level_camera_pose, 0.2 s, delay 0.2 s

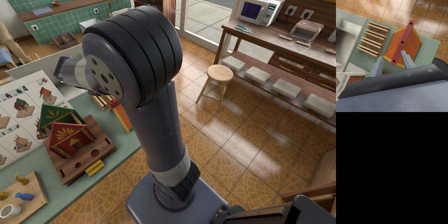R -260 450 471, 8 83 54, 99 0 -15, 52. Base. Camera 684, 0 79 61, 100 0 0
R435613368508583554599500485052 B500500500

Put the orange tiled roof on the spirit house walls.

R439616372524584549590500456052
